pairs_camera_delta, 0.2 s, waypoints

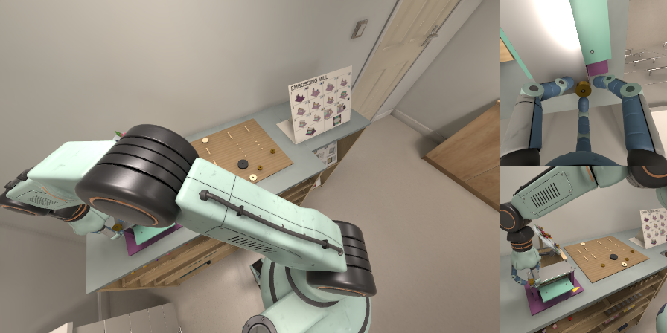R -443 201 552, 0 58 82, -20 80 -56, 35, tips 0 -26 146, 22 13 147, -22 13 146. Base. Camera 691, 0 -57 -82

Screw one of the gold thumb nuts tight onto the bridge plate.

position x=-1 y=+1 z=-1 rotation rx=+0.0 ry=-15.4 rz=-22.2 grip=+1 thumb thumb_x=+0 thumb_y=+0 thumb_z=+0 index index_x=+0 index_y=+0 index_z=+0 middle middle_x=+0 middle_y=+0 middle_z=+0
